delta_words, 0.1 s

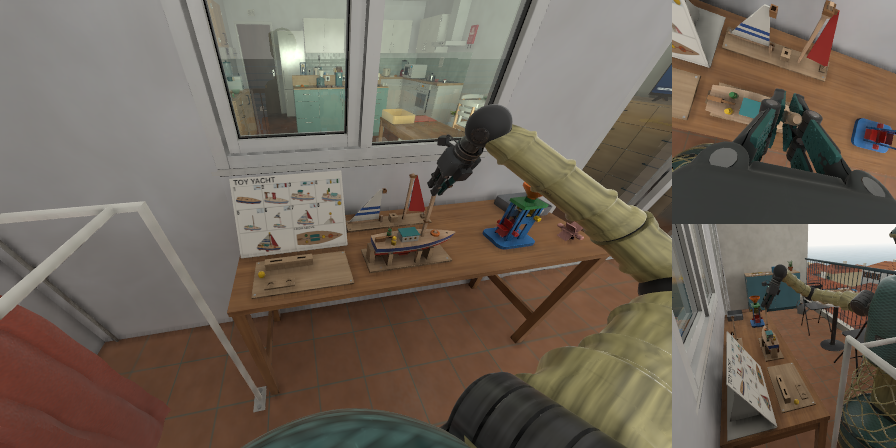R 315 330 633, -8 88 47, 98 0 18, 9. Camera 619, 0 60 80, 100 0 0

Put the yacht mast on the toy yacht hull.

R down 8 close 9
